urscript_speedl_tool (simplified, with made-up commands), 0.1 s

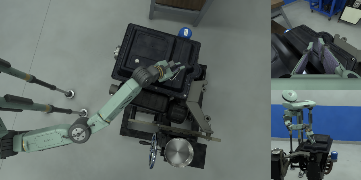R 214 877 269, 75 56 35, 42 0 -91, 14. Camera 1885, 0 99 17, 100 0 0

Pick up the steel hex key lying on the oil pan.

speedl(in_tool([0.016, 0.048, 0.027, -0.01, 0.15, 0.04]), a=5)
rq_move(226)
